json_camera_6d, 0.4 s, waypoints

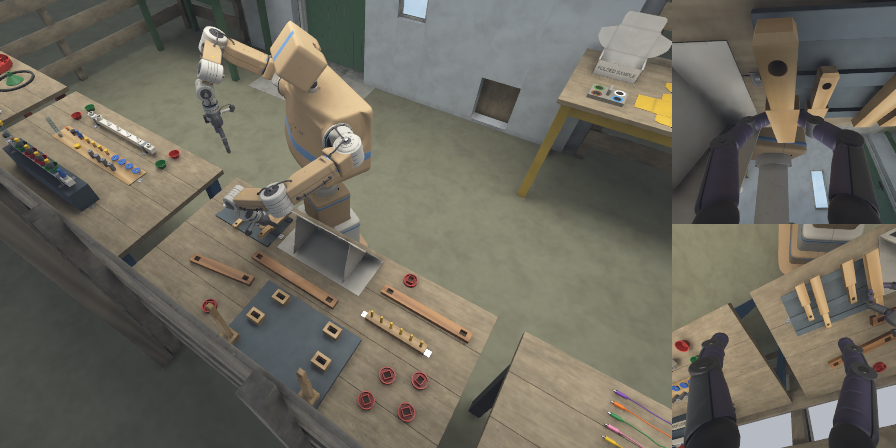R -470 -349 1575, 4 61 79, 48 68 -55, 126, tips 0 -74 146, 0 74 147. L -273 -4 1640, 33 20 92, -82 -43 38, 27, tips 0 22 145, 0 -22 146. Base. Camera 2200, -4 -61 -79
{"right": {"position": [-0.470, -0.349, 1.575], "rotation": [0.878, -0.399, 0.265, 0.478, 0.682, -0.554], "gripper": 0.126, "thumb": [0.000, -0.074, 0.146], "index": [0.000, 0.074, 0.147]}, "left": {"position": [-0.273, -0.004, 1.640], "rotation": [-0.472, 0.881, -0.026, -0.819, -0.428, 0.382], "gripper": 0.027, "thumb": [0.000, 0.022, 0.145], "index": [0.000, -0.022, 0.146]}, "base": [0.000, 0.000, 0.000]}

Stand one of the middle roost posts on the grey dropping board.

{"right": {"position": [-0.470, -0.349, 1.575], "rotation": [0.878, -0.399, 0.265, 0.478, 0.682, -0.554], "gripper": 0.126, "thumb": [0.000, -0.074, 0.146], "index": [0.000, 0.074, 0.147]}, "left": {"position": [-0.312, 0.036, 1.517], "rotation": [-0.586, 0.708, -0.393, -0.804, -0.451, 0.387], "gripper": 0.012, "thumb": [0.000, -0.010, 0.129], "index": [0.000, 0.025, 0.117]}, "base": [0.000, 0.000, 0.000]}
